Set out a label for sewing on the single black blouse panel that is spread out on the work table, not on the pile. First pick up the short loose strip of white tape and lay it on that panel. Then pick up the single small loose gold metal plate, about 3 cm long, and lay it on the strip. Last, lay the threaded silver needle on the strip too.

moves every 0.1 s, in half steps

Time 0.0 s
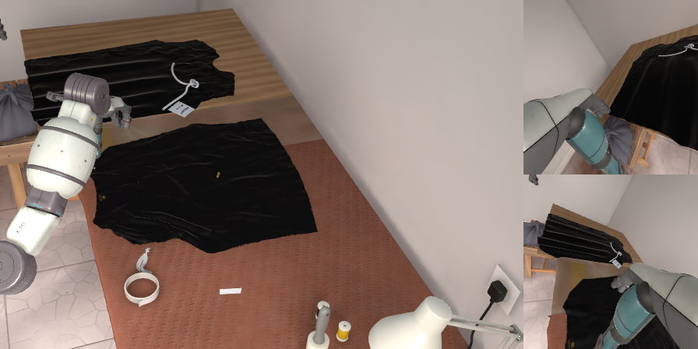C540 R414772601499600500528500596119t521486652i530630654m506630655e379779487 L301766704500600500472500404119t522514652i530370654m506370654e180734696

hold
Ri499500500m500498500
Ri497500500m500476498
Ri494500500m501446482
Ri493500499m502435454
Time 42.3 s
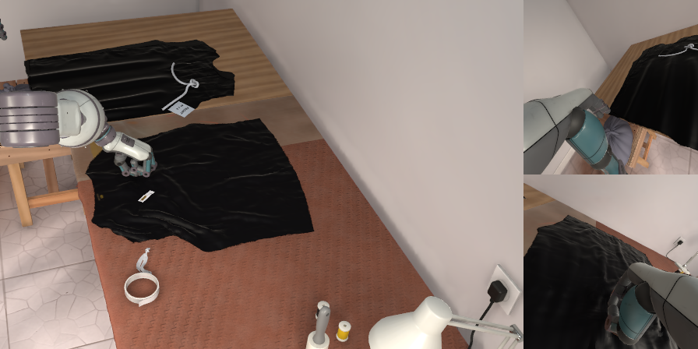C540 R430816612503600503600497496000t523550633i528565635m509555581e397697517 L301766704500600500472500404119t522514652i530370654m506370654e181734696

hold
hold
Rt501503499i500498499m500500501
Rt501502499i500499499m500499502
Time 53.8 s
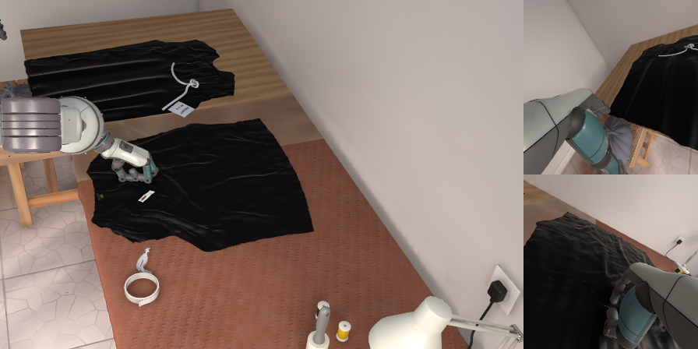C540 R429820611505600502600495496001t524543633i527574635m509555592e398701517 L301766704500600500472500404119t522514652i530370654m506370654e181734696

hold
hold
hold
Rt500499501
hold
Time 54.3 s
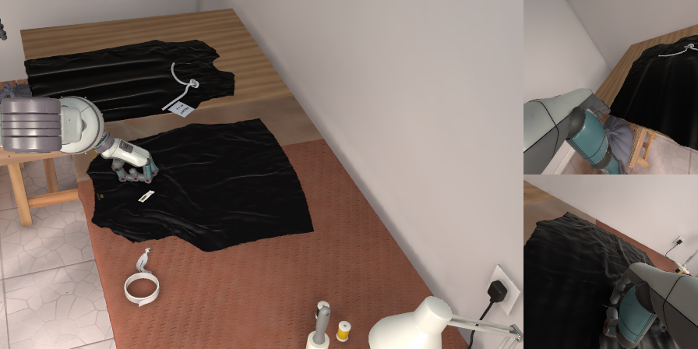C540 R429820611505600502600495496001t524543633i527574635m509555592e398701517 L301766704500600500472500404119t522514652i530370654m506370654e181734696

hold
hold
R500502500
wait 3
Rt500502500i500497500
Rt500505500i501495500
hold
Rt500504500i501495500
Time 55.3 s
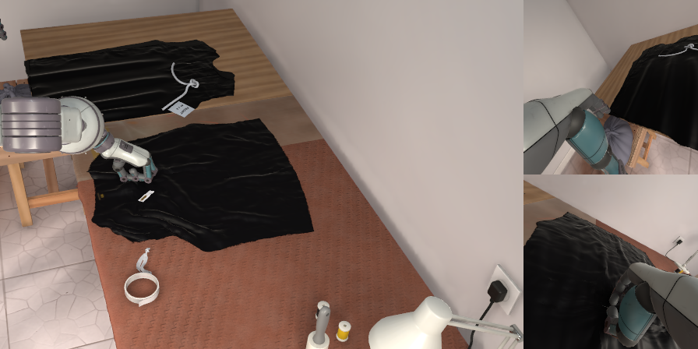C540 R429821611505600502600495496000t524546633i527571635m509555592e398701517 L301766704500600500472500404119t522514652i530370654m506370654e181734696

Rt500503500i500495500
R500504500t500503500i500495500
Rt500504500i500495499
R500502500t500504500i501496499
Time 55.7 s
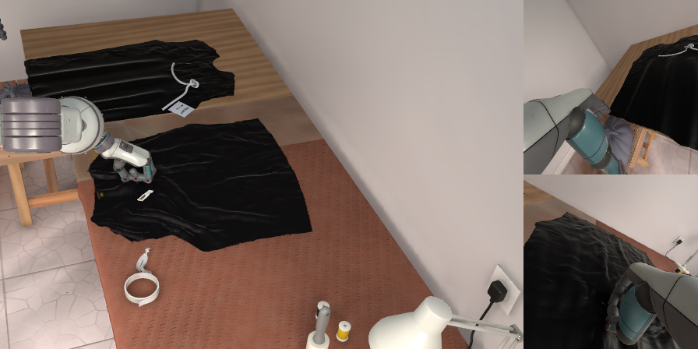C540 R429821611505600502600495496000t524550633i528565635m509555592e398701517 L301766704500600500472500404119t522514652i530370654m506370654e181734696

Rt500504500
Rt500505500
hold
Rt501502499i500498499
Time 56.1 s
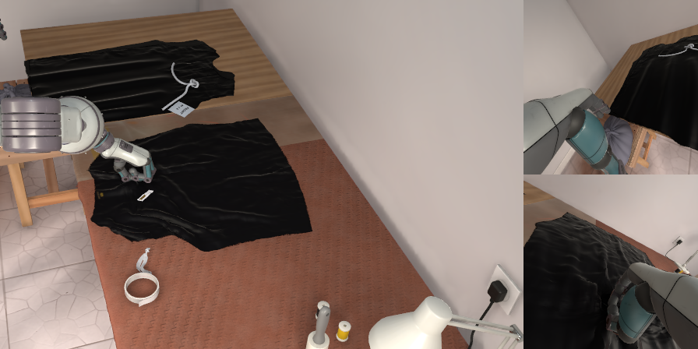C540 R429820611505600502600495496000t523551634i528566636m509555593e398701517 L301766704500600500472500404119t522514652i530370654m506370654e181734696

Rt501504497i500495497m500500498
Rt501506496i501493496m500499496
hold
Rt501504498i501495498m500500496
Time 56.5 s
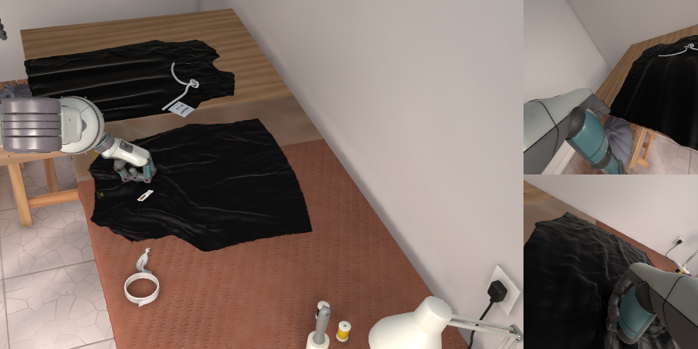C540 R429820611505600502600495496000t523551634i528565635m509554589e398701517 L301766704500600500472500404119t522514652i530370654m506370654e181734696

Rm500500496
Rm500500496
R500502500m500500497
hold
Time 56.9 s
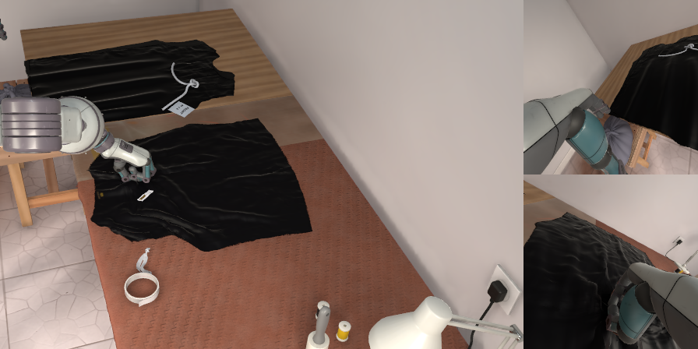C540 R429820611505600502600495496000t523551634i528565636m509554584e398701517 L301766704500600500472500404119t522514652i530370654m506370654e181734696

hold
R500496500
R500492500
R500488500
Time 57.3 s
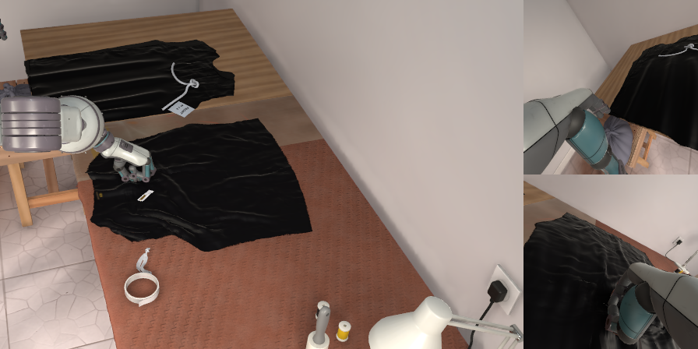C540 R429820611505600502600495496000t523550634i528565636m509554584e398700516 L301766704500600500472500404119t522514652i530370654m506370654e181734696

R500486500t502506497i501495497m500501499
R500488500i501494497m500501498
Ri501496498m500501498
hold
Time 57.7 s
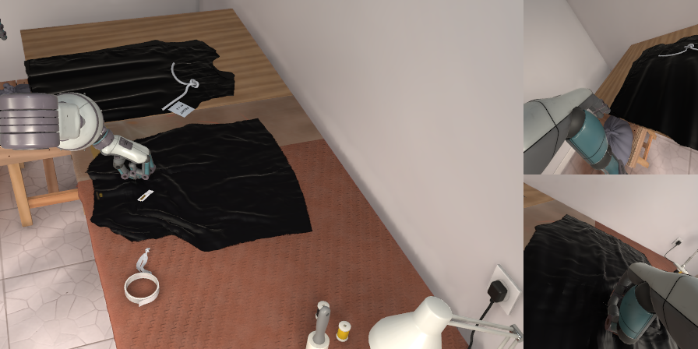C540 R429818611505600502600495496000t523550634i528565636m509555582e397698516 L301766704500600500472500404119t522514652i530370654m506370654e181734696

hold
hold
hold
R504496491502514500500t501505498
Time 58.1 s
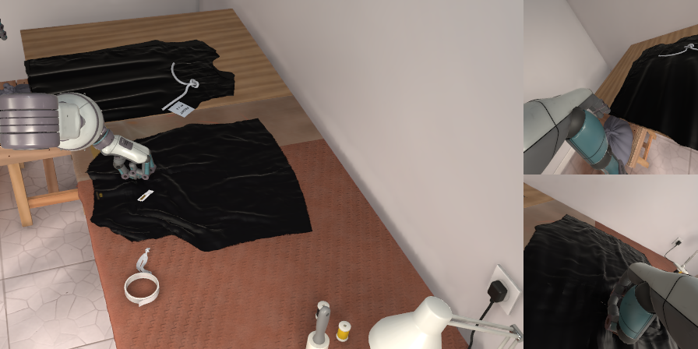C540 R429818611505600502600495496000t524551634i528565636m509556582e397698516 L301766704500600500472500404119t522514652i530370654m506370654e181734696

R510494484502528500500
R513494480500534500500t501504498m500499501
R511496480500536500500
R511500480500538502500i500496498m500499502
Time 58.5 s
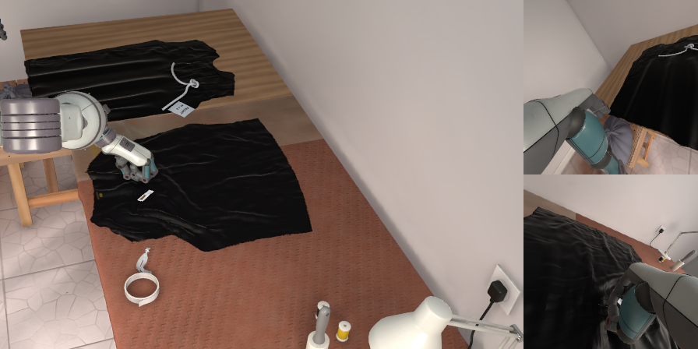C540 R431816607505600502596496473000t523551634i528565636m509555582e398701516 L301766704500600500472500404119t522514652i530370654m506370654e181734696

R511500480500538502500t502506496i501493496m500500499
R511502480498538500500t502507497m500501498
R511502480498538500500m500501497
R511502480500538500500m500501498
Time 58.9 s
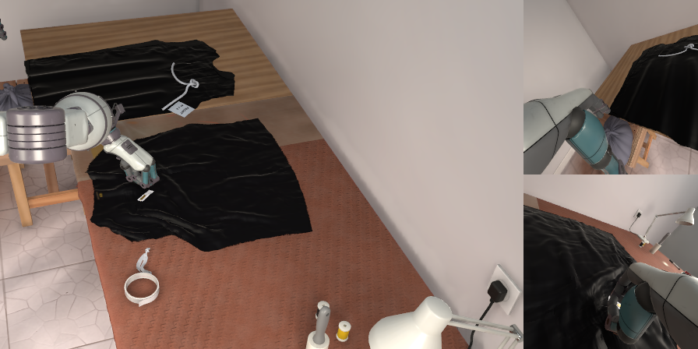C540 R433816603505600501586496450000t523551634i528565636m509555581e400708517 L301766704500600500472500404119t522514652i530370654m506370654e181734696

R511502478500538500500m500500498
R514506477498536500500
R513510478498532500500m500500499
R510514484500520500500
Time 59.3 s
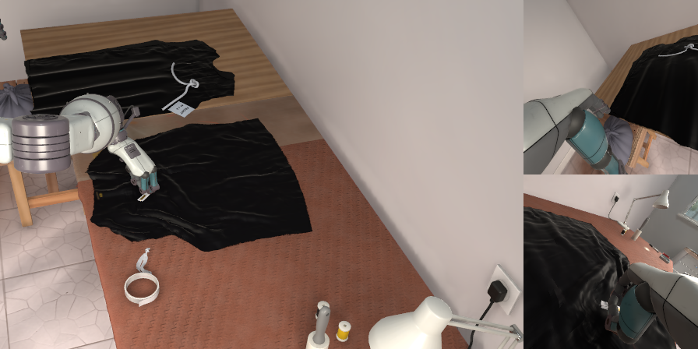C540 R436817598505600499568496426000t523551634i528565636m509555579e401714517 L301766704500600500472500404119t522514652i530370654m506370654e180734696

R504516491
R501510494
R500504498498500500500
hold
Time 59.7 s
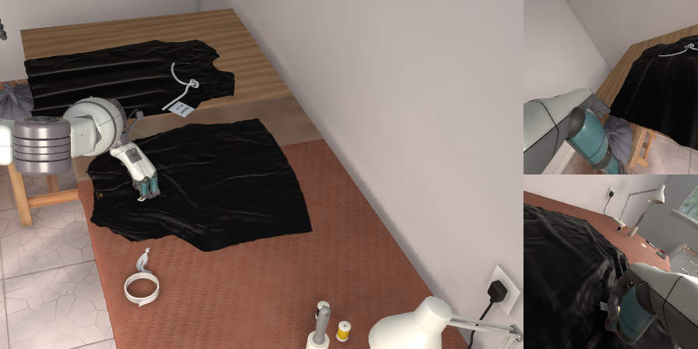C540 R437820597505600499565496424000t523551634i528565636m509556579e401715518 L301766704500600500472500404119t522514652i530370654m506370654e180734696

hold
hold
R499500498500506500500
R495502495500512500500
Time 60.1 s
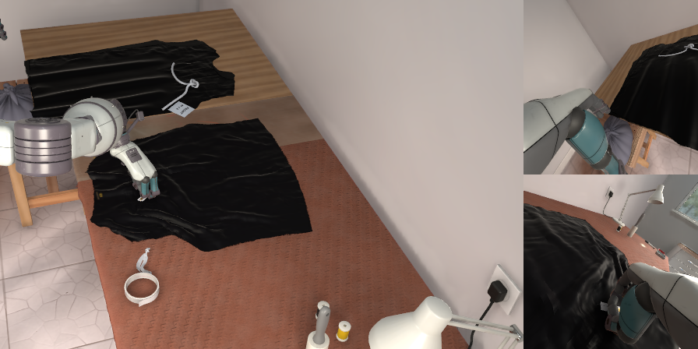C540 R437820596505600499564496423000t523551634i528565636m509556579e401716518 L301766704500600500472500404119t522514652i530370654m506370654e181734696

R495502495500514502500
R495502495500512502500
R497502497500508500500
hold
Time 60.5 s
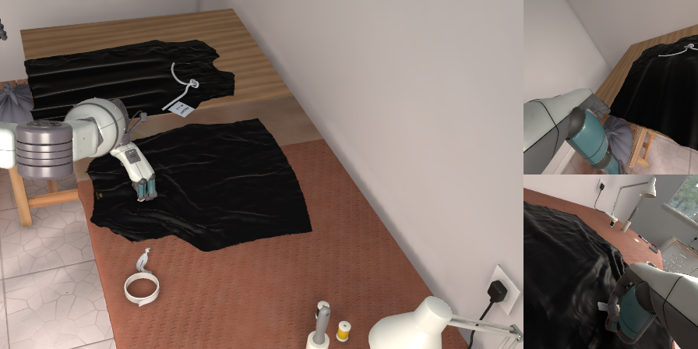C540 R436820595504600498557496418000t523551634i528565636m509556579e402718518 L301766704500600500472500404119t522514652i530370654m506370654e181734696

hold
R500500500t502506497
Rt501503497i500497497m500499503
Rt501498499i499503499m500500507
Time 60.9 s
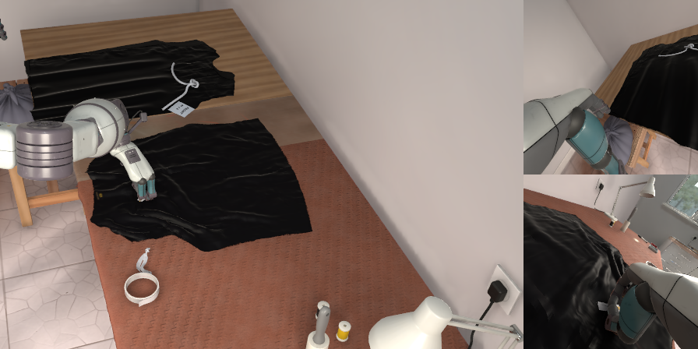C540 R436820595504600498557496418000t523551634i528565636m509556579e402718518 L301766704500600500472500404119t522514652i530370654m506370654e181734696

Rt501494500i499507500m500497510
Rm500499510
Rm499500507
hold
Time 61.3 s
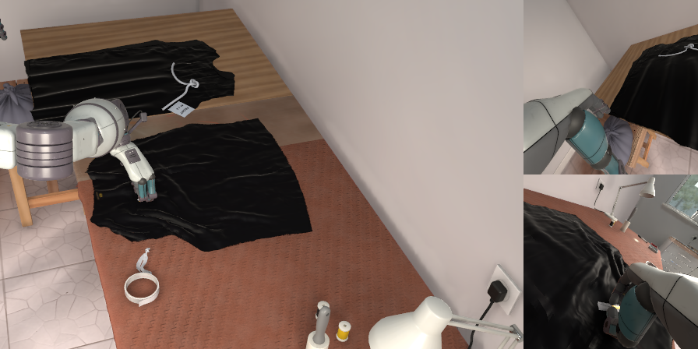C540 R436820595504600498557496418000t524545633i527572636m509554591e402718518 L301766704500600500472500404119t522514652i530370654m506370654e181734696

hold
hold
hold
hold
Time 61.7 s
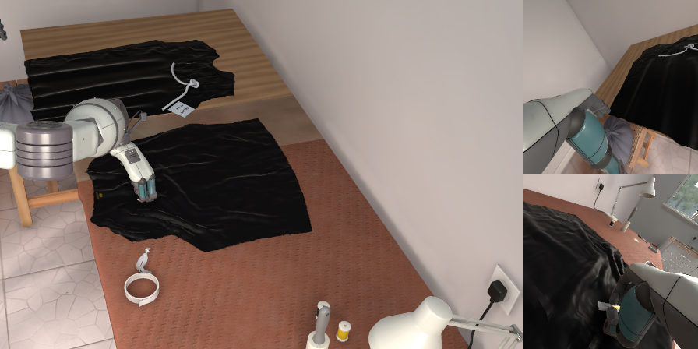C540 R436820595504600498557496418000t524545633i527572636m508554593e402718518 L301766704500600500472500404119t522514652i530370654m506370654e181734696

hold
R500492500t500497500i499503500
R498482500t500493500i499506500
R494468499t500490501i499509500
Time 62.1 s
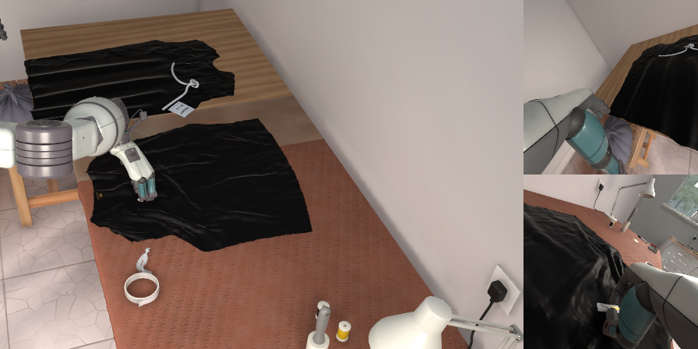C540 R436818595504600498557496418002t524542633i527575636m508554593e401716518 L301766704500600500472500404119t522514652i530370654m506370654e181734696

R488458497t500489500i499510499
R475446494t500489500i499510499
R461440493t500490500i498511500
R453442491t499489505i498511505
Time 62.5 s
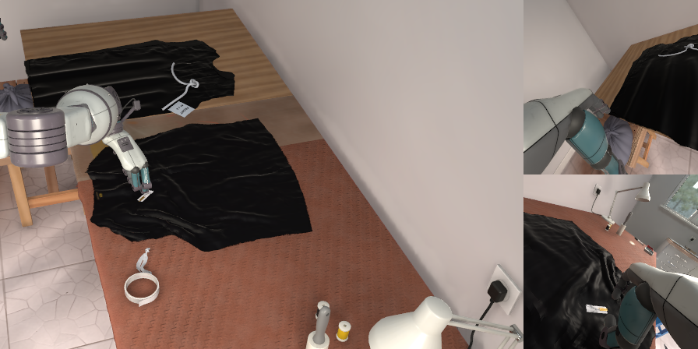C540 R431808594505600498557496418023t524528633i525588635m508554593e399706516 L301766704500600500472500404119t522514652i530370654m506370654e181734696

R455452490t496489511i497509510
R467466492t496490515i497510515
R479480495t499493513i499505513
R490490498t503492508i500508508
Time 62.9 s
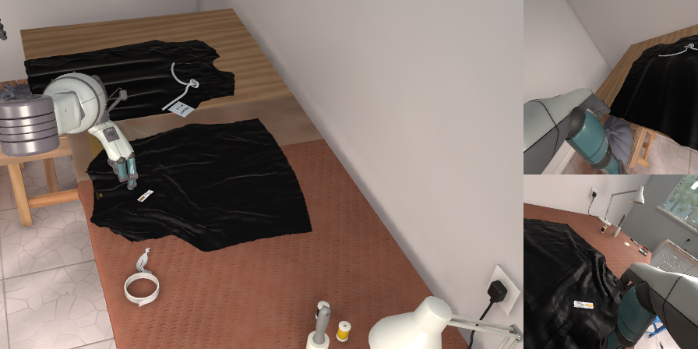C540 R423800592505600498557496418043t520515649i521602652m508554593e397699514 L301766704500600500472500404119t522514652i530370654m506370654e181734696

Rt503488504i500510503
Rt500488502i499512501
Rt502488500i500512500
Rt499489500i500511500
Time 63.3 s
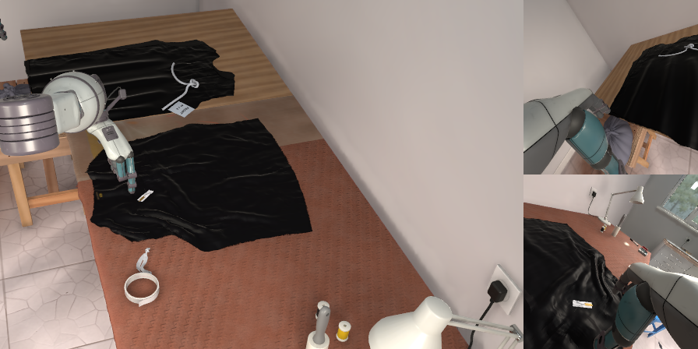C540 R423799592504600498557496418064t523500654i521616655m508554593e396698514 L301766704500600500472500404119t522514652i530370654m506370654e181734696

Rt498489499i500510499
Rt498490498i500509498
hold
hold
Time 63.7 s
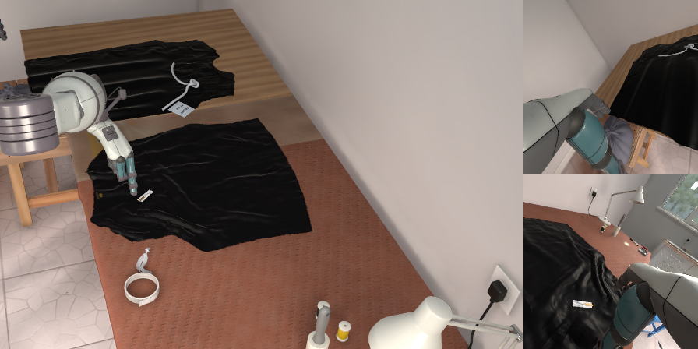C540 R423799592504600498557496418083t521488652i521628653m508554593e397698514 L301766704500600500472500404119t522514652i530370654m506370654e181734696

hold
hold
hold
hold
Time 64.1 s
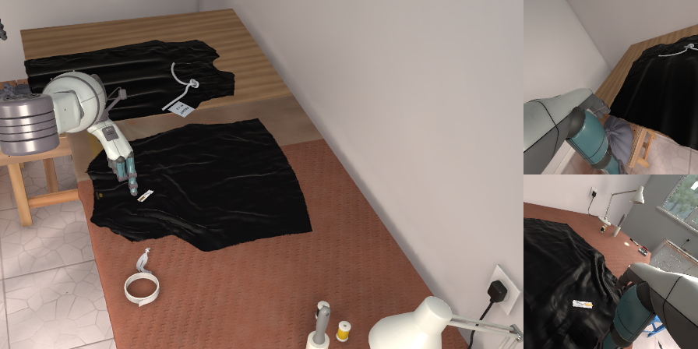C540 R423799592504600498557496418084t521487652i521629653m508554593e397698514 L301766704500600500472500404119t522514652i530370654m506370654e181734696

hold
hold
hold
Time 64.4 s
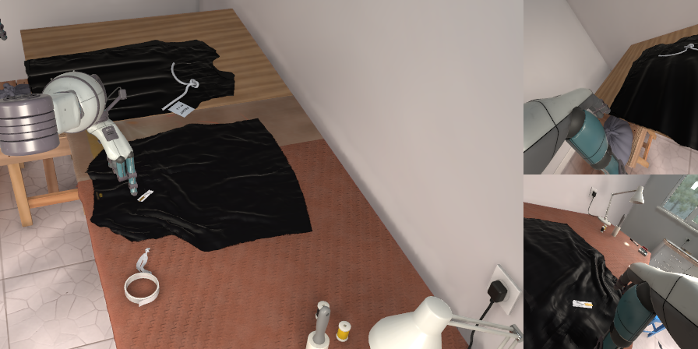C540 R423799592504600498557496418084t521487652i521629653m508554593e397698514 L301766704500600500472500404119t522514652i530370654m506370654e181734696

hold
hold
hold
hold
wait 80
done
